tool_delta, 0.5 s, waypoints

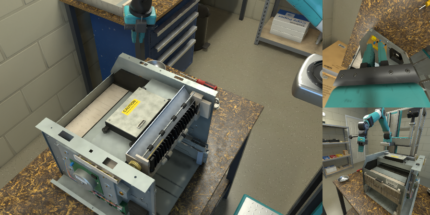R -80 574 852, -15 98 13, 98 13 17, 12. Camera 941, 0 73 68, 100 0 0

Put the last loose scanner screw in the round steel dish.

R360491471487484503500
